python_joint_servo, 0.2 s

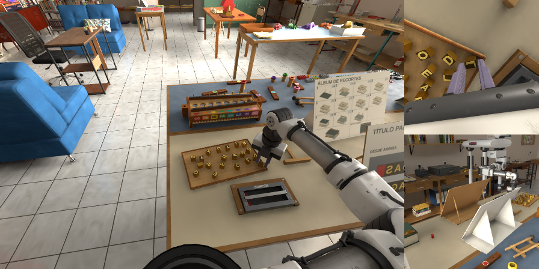R joints 88 89 -92 101 88 -88 -123, 645 -317 40, 1 0 -100, -70 -72 0, 24. Torso joints 605. Base. Head -8 43. Camera 252 -12 601, 72 -10 -69, -14 -99 0
arm.servo_j([1.544, 1.552, -1.610, 1.760, 1.540, -1.531, -2.151])
arm.gripper.move(0.024)
torso.move(0.605)
base.move(0.000, 0.000, 0.000)
head.move(-0.141, 0.755)

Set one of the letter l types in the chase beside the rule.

arm.servo_j([1.543, 1.546, -1.615, 1.758, 1.534, -1.527, -2.151])
